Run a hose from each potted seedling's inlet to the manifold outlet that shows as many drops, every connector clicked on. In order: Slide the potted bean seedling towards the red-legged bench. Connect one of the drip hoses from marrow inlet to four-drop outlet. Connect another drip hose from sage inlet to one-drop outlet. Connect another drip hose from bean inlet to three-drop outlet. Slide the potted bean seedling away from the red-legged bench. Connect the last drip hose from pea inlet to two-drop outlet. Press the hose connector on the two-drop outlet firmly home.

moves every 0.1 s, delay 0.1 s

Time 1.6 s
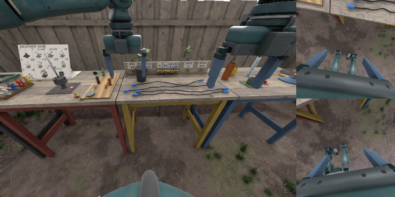C536 R556532310499600501600501499110e613493262 L482537341500600501600500499110e423496295 E501536

hold
R500499500 L500499500
R500495500e500495500 L500495500e500495500
R500489500e500489500 L500489500e500489500
R500484500e500483500 L500484500e500483500
R500480500e500480500 L500480500e500480500
R500476500e499478500 L500475500e501478500
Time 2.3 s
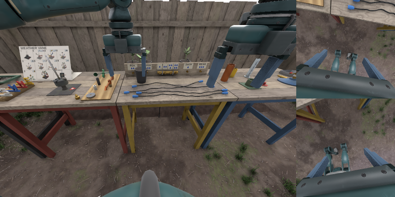C536 R556532311499600501600501499110e613493262 L482537341500600501600500499110e423496295 E501536

R500475500e499478500 L500475500e501478500
R500476500e499478500 L500476500e501478500
R500478500e500479500 L500478500e500479500
R500479500e500480500 L500479500e500479500
R500480500e500480500 L500481500e500480500
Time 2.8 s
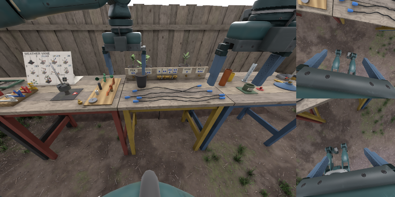C536 R556531311499600501600501499110e612492262 L482535341500600501600500499110e423494295 E501536

R500481500e500480500 L500482500e499480500
R500480500e500480500 L500480500e500480500
R500480500e500480500 L500480500e500480500
R500480500e500480500 L500479500e500480500
R500481500e500480500 L500480500e500480500
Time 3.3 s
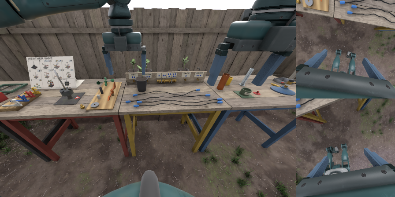C536 R556530311499600501600501499110e612491262 L482535341500600501600500499110e423494295 E501536

R500480500e500480500 L500480500e500480500
R500481500e500480500 L500481500e500480500
R500480500e500480500 L500481500e500480500
R500481500e500480500 L500481500e500480500
R500480500e500480500 L500480500e500480500
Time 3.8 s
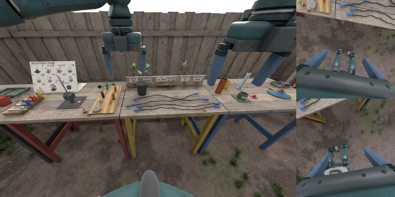C536 R556531311499600501600501499110e612491262 L482535341500600501600500499110e423494295 E501536

R500480500e500480500 L500479500e500480500
R500480500e500480500 L500480500e500480500
R500480500e500480500 L500481500e500480500
R500482500e501481500 L500482500e499481501
R500485500e502481500 L500485500e498481501
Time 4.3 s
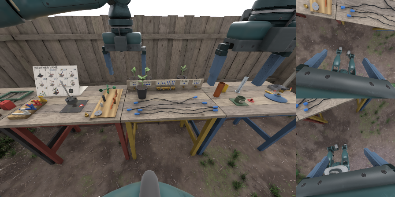C536 R556531311499600501600501499110e612492262 L482536341500600501600500499110e423494295 E501536

R500491500e502486500 L500491500e498486501
R500496500 L500496500
hold
hold
hold
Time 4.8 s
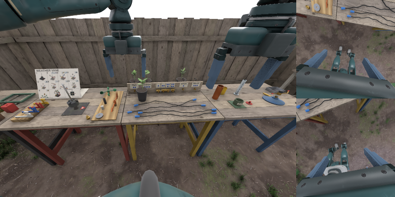C536 R556533311499600501600501499110e613493262 L482537341500600501600500499110e423496295 E501536

hold
hold
R500500500 B503498500
B510495501
B518491502
B526487502
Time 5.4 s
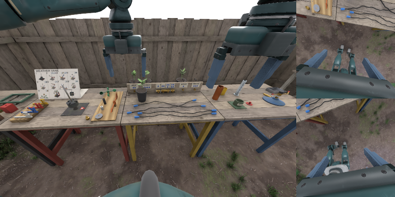C536 R556532311500600501600500499110e613493262 L482537341500600501600500499110e423496296 E501536

B533483503
B539479504
B545476504
B550474504
B554472505
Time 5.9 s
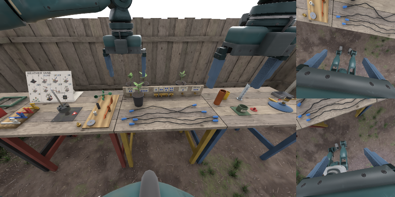C536 R556532310499600501600501499110e613493262 L482537341500600501600500499110e423496296 E501536

B558470505
B560469505
B562468506
B563467506
B564467506
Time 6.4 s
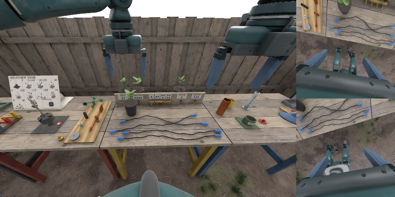C536 R556532310499600501600501499110e611493258 L482537341500600501600500499110e421496292 E501536

B562468505
B560469505
B556470505
B553473505
B548475505
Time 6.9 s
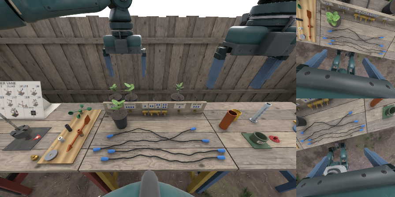C536 R556533310499600501600501499110e612493262 L482537341500600501600500499110e422496295 E501536

B543478504
B536481503
B529485502
B522488502
B515492502
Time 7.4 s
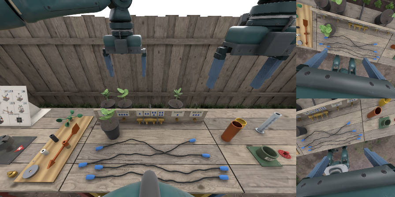C536 R556533310499600501600501499110e613493262 L482537341500600501600500499110e423496295 E501536

B507496501
hold
hold
E500502
E498511
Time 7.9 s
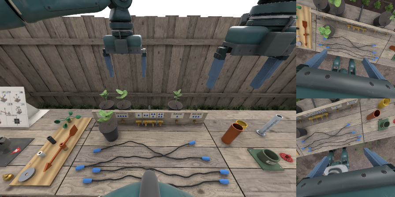C536 R556532311499600501600501499110e613493262 L482537341500600501600500499110e423496296 E501537

E497520
E497521
hold
hold
hold
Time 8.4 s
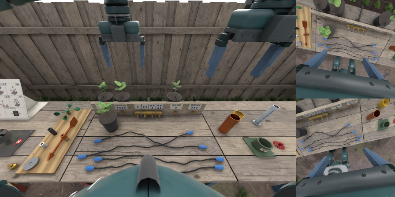C541 R556531312499600501600501500110e612491264 L480536341500600501600500500110e422494296 E500541

hold
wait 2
R501502500500501500460 L499502500
R503512501501505499460 L497511500503498501500
R506524501501511498460 L493522500507495503500
R510537502502517498460 L489535500512493505500
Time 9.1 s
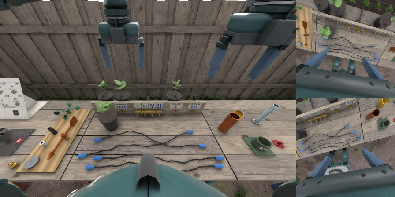C541 R556534312500600502600500495096e613492264 L479539341499600504600501502110e421495295 E500541

R514546503503521497460e515521502 L486543500515491506500e484501494
R515551503503523497460e514521503 L485548499516490507500e488501495
R515552503503524496460e512523504 L485549499516490507500e493501498
R515552502503524496500e512526506 L484550498516490507500e499503501
R516553502504525496500e512530508 L483550498516490507500e505504505
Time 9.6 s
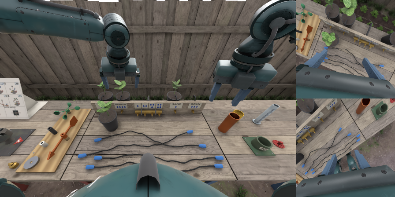C541 R565562314508600505588495452046e621505266 L471565341482593532597510523110e414496293 E500541

R516553503504525496500e510528508 L484549498517490507500
R516553503504525497500e508529508 L484549499517490507500
R515553502503524497500e507529508 L483549499517490507500e518523521
R515553502503524496500e504528509 L482549499517490507500e511542527
R515553502503525496500e503528509 L482548499517490507500e506558528
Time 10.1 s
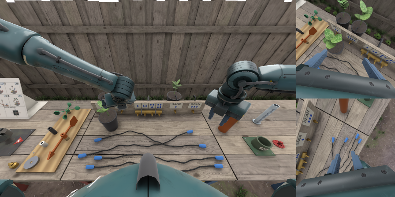C541 R572588315516599505561494421033e624517270 L463589340465578552590513542110e420501300 E500541

R515553502504525496500e503527509 L483548499517490507500e505567524
R516553502504524496500e501528508 L483548498517490507500e510566519
R515551502504524497500e498526509 L483547498517490507500e517558513
R512549501503523497500e496524511 L482547498517490507500e514560507
R510545501503521497500e493519513 L482544500516491507500e506564499
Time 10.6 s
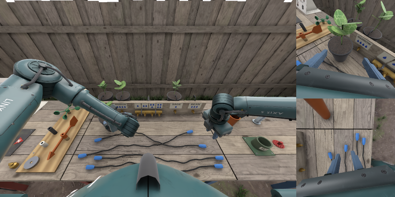C541 R581620315524597501515497401033e624535276 L452618340444551565578506563110e427540312 E500541

R505539500503518497500 L480536505514492506500e497556493
R502532500502514498500 L481525510511494504500e494541491
R501523499501509499500 L486515510507496503500e492526492
R500513500 L491508507e493513495
R500506500501501500500 L496503504e493507496
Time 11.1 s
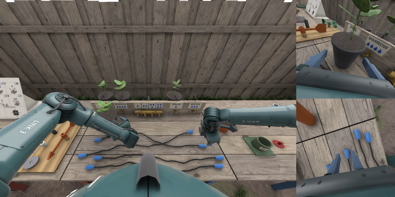C541 R582635315528596497493499400033e620541281 L445630343434536566571500571110e426559308 E500541

R500503500 L498502502e494504497
R500501500 Le497503498
hold
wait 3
R500500501
hold
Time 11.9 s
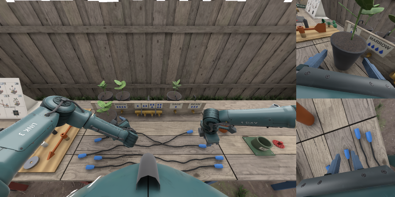C541 R582636315527596498493500400033e620541282 L444631344434536566571500571110e423562307 E500541

hold
hold
L495502505
L490503510e492502497
L488503512e488505495
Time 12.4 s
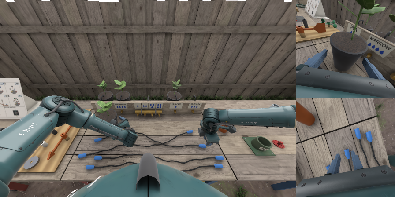C541 R582636316527596498493500400033e620541282 L442631346434536566571500571110e422562307 E500541

L489504511e491504496
L492503509e495501498
L494502506500500500485
L496501503
hold
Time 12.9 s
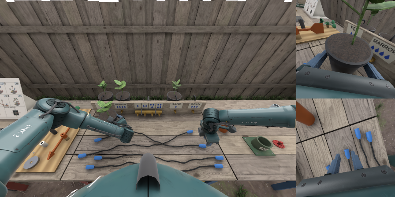C541 R582636316527596498493500400033e620541282 L438633350434536566571500571100e419563305 E500541

hold
L498499500
L490500500e489502495
L480500500e480503491
L473500500e474502488
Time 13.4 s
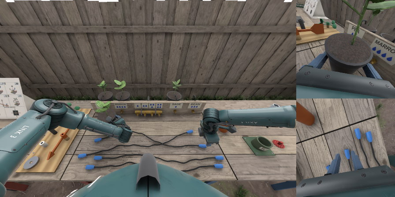C541 R582636315527596498493500400033e620541282 L435633350434536566571500571097e417563305 E500541

L471499500e472503485
L470499500e474499486
L470499500
L470499500e476498485
L470499500e476500483
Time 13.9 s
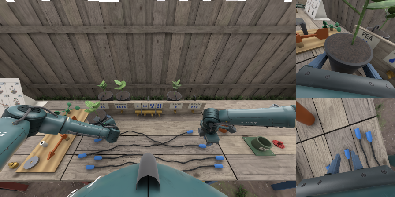C541 R582636316527596498493500400033e620541282 L418633351434536566571500571097e401563296 E500541

L471499499e480497486
L474499499e484494489
L480499500e488496491
L487499500501500500513e491500492
L494499500
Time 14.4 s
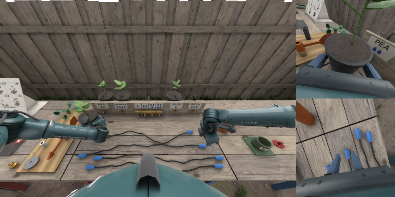C541 R582636316527596498493500400033e620541282 L406633351434536566571500571099e393561291 E500541

hold
hold
L502500498
L508499493
L514497487499500499494
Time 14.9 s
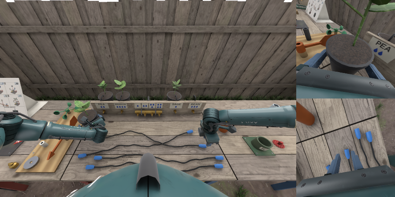C541 R582636316527596498493500400033e620541282 L406632350434536566571499571110e392562290 E500541

L519497483498496496500
L520499481497490491474
L520501481496483484500
L518502480495478479461e502502501
L516501480494476478500e499500499
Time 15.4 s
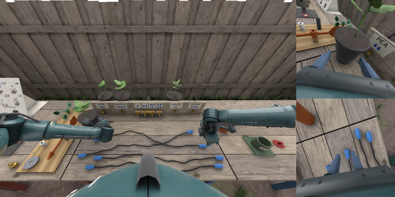C541 R582636316527596498493500400033e620541282 L416632339431554548552491585077e394564290 E500541

L513501480494476478462e496500496
L509500480495476478500e491499492
L506499481495475478474e488497490
L505498481495475478500
L503499482494475478500
